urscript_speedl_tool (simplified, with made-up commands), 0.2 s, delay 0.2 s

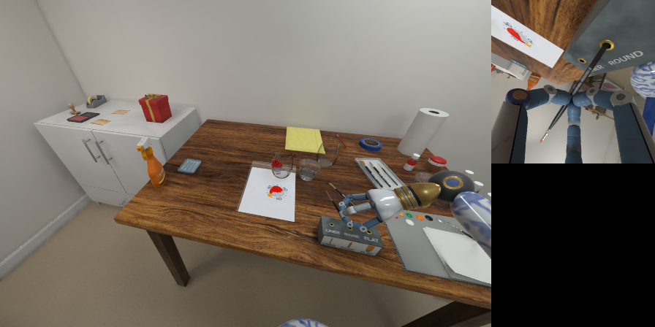R 285 460 341, -78 61 13, -16 0 -99, 3, tips 0 -13 132, 7 5 133, -6 5 133. Base. Camera 578, 0 61 79, 100 0 0

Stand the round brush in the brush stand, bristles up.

speedl(in_tool([0.028, 0.004, -0.055, 0.00, 0.00, 0.00]), a=5)
rq_move(255)
set_thumb([0.000, 0.000, 0.000])
set_index([0.000, 0.000, 0.000])
set_middle([0.000, 0.000, 0.000])
set_base([0.000, 0.000, 0.00])
